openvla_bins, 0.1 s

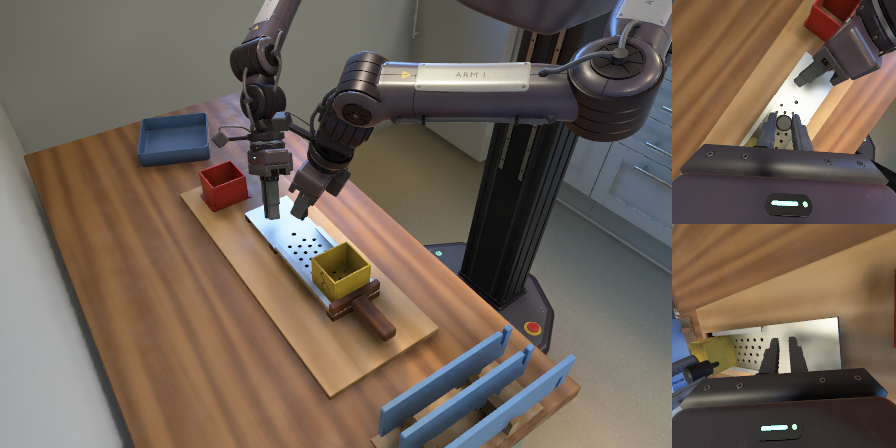R -124 -22 999, 6 98 17, -44 -13 89, 13. L -59 -32 896, -36 57 74, 42 -61 67, 21. Base. Camera 718, 0 -74 -67

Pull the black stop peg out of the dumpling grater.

138 125 114 135 122 133 107 138 135 115 127 126 126 1 128 128 128
